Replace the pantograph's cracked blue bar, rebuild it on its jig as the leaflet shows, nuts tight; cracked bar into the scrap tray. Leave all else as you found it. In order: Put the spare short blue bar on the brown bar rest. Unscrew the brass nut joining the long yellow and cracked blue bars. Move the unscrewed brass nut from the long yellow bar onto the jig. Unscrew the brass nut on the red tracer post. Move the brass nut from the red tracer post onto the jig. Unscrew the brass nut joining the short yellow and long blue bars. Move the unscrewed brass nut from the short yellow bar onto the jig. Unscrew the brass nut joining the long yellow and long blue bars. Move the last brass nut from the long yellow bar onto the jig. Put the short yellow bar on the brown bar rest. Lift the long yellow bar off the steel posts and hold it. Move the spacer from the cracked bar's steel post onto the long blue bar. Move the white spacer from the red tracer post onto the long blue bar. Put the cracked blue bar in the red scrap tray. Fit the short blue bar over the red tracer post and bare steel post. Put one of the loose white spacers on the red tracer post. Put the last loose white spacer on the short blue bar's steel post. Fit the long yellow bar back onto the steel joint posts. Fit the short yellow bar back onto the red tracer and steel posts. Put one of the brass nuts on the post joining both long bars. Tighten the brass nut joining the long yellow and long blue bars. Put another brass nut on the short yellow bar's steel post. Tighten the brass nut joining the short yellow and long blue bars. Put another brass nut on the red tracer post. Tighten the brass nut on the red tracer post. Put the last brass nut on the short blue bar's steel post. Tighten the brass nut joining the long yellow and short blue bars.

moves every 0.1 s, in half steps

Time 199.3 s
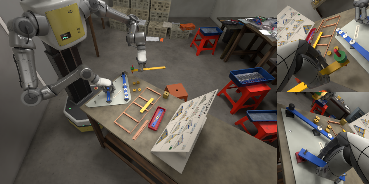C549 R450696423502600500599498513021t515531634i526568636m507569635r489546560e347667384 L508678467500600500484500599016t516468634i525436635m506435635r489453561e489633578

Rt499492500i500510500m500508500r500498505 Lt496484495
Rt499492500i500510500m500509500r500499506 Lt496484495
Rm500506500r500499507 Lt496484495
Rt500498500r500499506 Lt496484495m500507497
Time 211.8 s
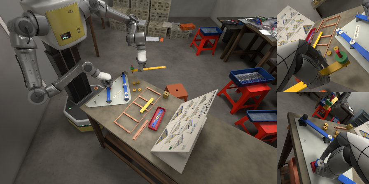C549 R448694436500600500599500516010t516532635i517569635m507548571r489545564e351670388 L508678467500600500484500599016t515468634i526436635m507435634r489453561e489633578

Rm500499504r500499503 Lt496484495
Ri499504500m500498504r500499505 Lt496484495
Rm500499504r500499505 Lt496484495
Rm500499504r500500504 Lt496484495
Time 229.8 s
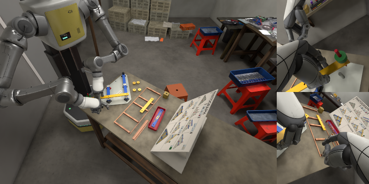C549 R444678366500600500599500516000t527586601i531618631m506544570r489541563e332636357 L437686400495600499479500598016t516468634i526436635m507435635r489453561e467662503

L485510518497508501500t496484495
L493510508t496484495
L496504505500502500500t496484495
Lt496484495
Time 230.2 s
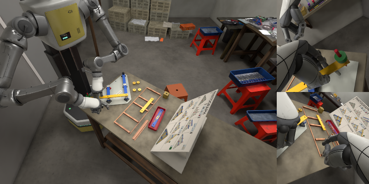C549 R444678366500600500599500516000t527586601i531618631m506544570r489541563e332636357 L436688402495600498482501598016t516468634i526436635m507435635r489453561e467663506

Lt496484495
Lt496484495
L501496503t496484495
L502498501502502501500t496484495
L502498501t496484495
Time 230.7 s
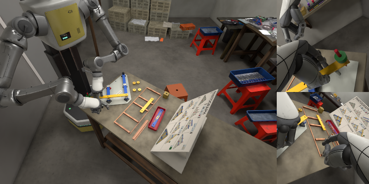C549 R444678366500600500599500516000t527586601i531618631m506544570r489541563e332636357 L436688402495600499482500598016t516468634i526436635m507435635r489453561e467663505

Lt496484495
Lt496484495
Lt496484495
Lt496484495
Lt496484495
L499500502497500501500t496484495
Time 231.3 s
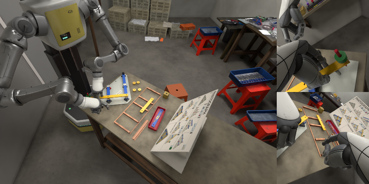C549 R444678366500600500599500516000t527586601i531618631m506544570r489541563e332636357 L436688401495600499483500599016t516468634i526436635m507435635r489453561e467663505

L499504504t496484495
L501506504t496484495
L501508503t496484495
L499510502t496484495
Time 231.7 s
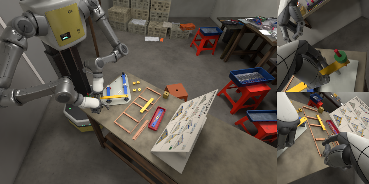C549 R444678366500600500599500516000t527586601i531618631m506544570r489541563e332636357 L436690402494600499483500599016t516468634i526436635m507435635r489453561e467663506

Lt496484495
L499500502t496484495
L499498502t496484495
Lt496484495
Lt496484495
L499500504t496484495
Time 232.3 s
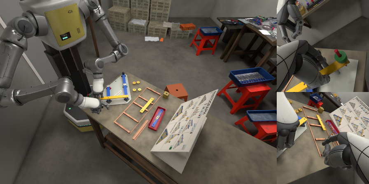C549 R444678366500600500599500516000t527586601i531618631m506544570r489541563e332636357 L436691401494600499483500598016t516468634i526436635m507435635r489453561e467664507

L499504504501498498500t496484495
L499508502t496484495
L497510501499500497500t496484495
L499506502t496484495
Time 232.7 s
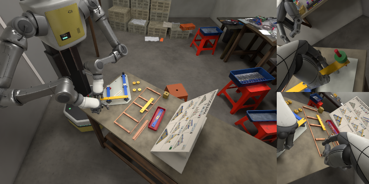C549 R444678366500600500599500516000t527586601i531618631m506544570r489541563e332636357 L436693401496600498482501598016t516468634i526436635m507435635r489453561e466664507

L499502502501500498500t496484495
Lt496484495
Lt496484495
Lt496484495
Lt498492498i499504499m500504499
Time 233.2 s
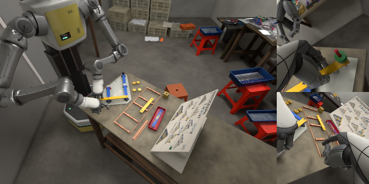C549 R444678366500600500599500516000t527586601i531618631m506544570r489541563e332636357 L436693401496600499482500598016t516468634i526436635m507435635r489453561e466664507

Lt500499500i500501500m500501500
Lt500501500i500499500m500499500
hold
Lt500500499i500499500m500499500
Lt500501500i500499500m500499500
Lt499504500i500495500m500494500
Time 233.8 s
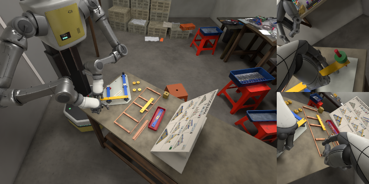C549 R444678366500600500599500516000t527586601i531618631m506544570r489541563e332636357 L436693401496600499482500598021t515471634i526433635m507433635r489453561e466664507

Lt499506500i500492500m500491500r500502505
Lt499504500m500493500r500501506
Lt500501500r500501506
Li500498500r500501506
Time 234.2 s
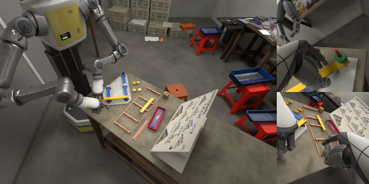C549 R444678366500600500599500516000t527586601i531618631m506544570r489541563e332636357 L436693401496600499482500598033t514475634i526426635m507425635r489455567e466664507

hold
Lr500501503
hold
L501490504
L501476504e513488492
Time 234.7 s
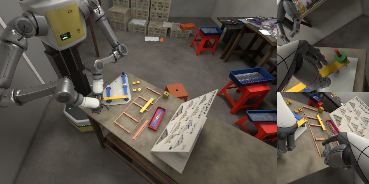C549 R444678366500600500599500516000t527586601i531618631m506544570r489541563e332636357 L436692402496600499482500598033t514474634i526425635m507425635r489456571e466664507

L512460502500498500500
L532446498500492500500
L560454497500484500500
L587474498501476498500
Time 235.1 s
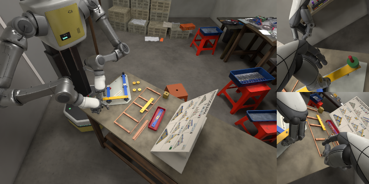C549 R444678366500600500599500516000t527586601i531618631m506544570r489541563e332636357 L443683401496600499476500597033t514474634i526425635m507425635r489456571e470660505

L602494497501472498500r500500501
L607498496501472498500
L605498495501472498500
L606498493501472498500e522480497
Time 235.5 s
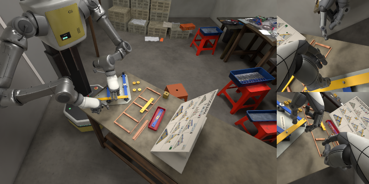C549 R444678366500600500599500516000t527586601i531618631m506544570r489541563e332636357 L466683399497600499457499590033t514474634i526425635m507425635r489456572e474658506

L606498493501472498500e523478495
L605498495501472498500e518478491
L607498496499472496500e515478488
L605498495499472496500e514478484
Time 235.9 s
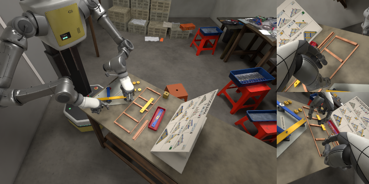C549 R444678366500600500599500516000t527586601i531618631m506544570r489541563e332635357 L489683397498600500439499579033t514474634i526425635m507425635r489456572e478653504

L605498495501472498500e515476480
L607498496501470498500e513472475
L601504496499472496500e510474472
L592514495499476496500e506476470
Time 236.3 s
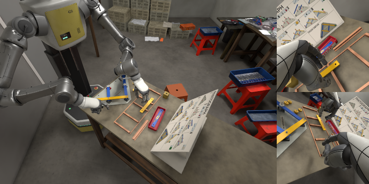C549 R444678366500600500599500516000t527586601i531618631m506544570r489541563e332635357 L512683396499600500424499565033t514474634i526425635m507425635r489456572e481647500

L566522497499482497500
L530530499
L506526502499498497500
L497512503
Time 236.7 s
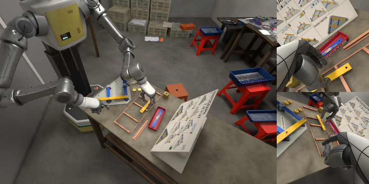C549 R444678366500600500599500516000t527586601i531618631m506544570r489541563e331635357 L521688395499600500419499558033t514474634i526425635m507425635r489456572e481647497

hold
hold
hold
hold
L499510504
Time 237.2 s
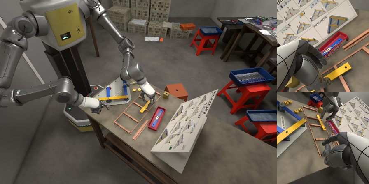C549 R444678366500600500599500516000t527586601i531618631m506544570r489541563e332635357 L520689395500600500419500558033t514474634i526425635m507425635r489456572e480647497

L499524504
L501536504
L499542504
L499536504
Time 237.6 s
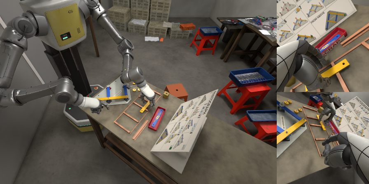C549 R444678366500600500599500516000t527586601i531618631m506544570r489541563e332635357 L520697395500600500419500558033t514474634i526425635m507425635r489456572e478649497

L499522502
L499510502
hold
hold
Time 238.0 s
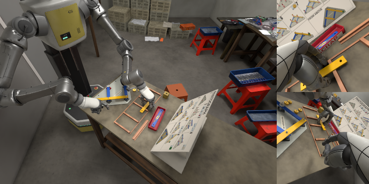C549 R444678366500600500599500516000t527586601i531618631m506544570r489541563e332635357 L520700395500600500419500558033t514474634i526425635m507425635r489456572e477650497

hold
Lt501496500i500503500m500504500
Lt501495500i500504500m500505500
Lt501495500i500504500m500505500
Lt501495500i500504500m500505500
Li500504500m500505500
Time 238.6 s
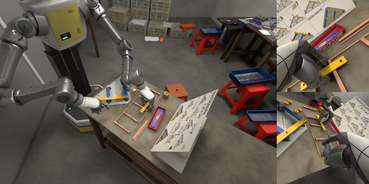C549 R444678366500600500599500516000t527586601i531618631m506544570r489541563e332635357 L520700395500600500419500558023t515469634i526429635m507430635r489456572e477650497

Lt501496500i500504500m500505500
Lt500501500i500504500m500501500
Li500505500
Lt501494499i499501500m500503499r500500499
